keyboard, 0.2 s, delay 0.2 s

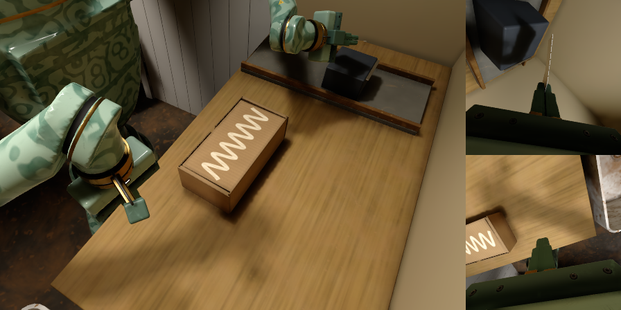R -158 471 240, 3 100 4, -64 5 -77, 0. L 299 479 710, 86 34 39, 6 -82 57, 0. Base. Camera 669, 0 81 59, 100 0 0

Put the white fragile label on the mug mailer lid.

L> d2 s30 e2 z3 B -9 6 1.6
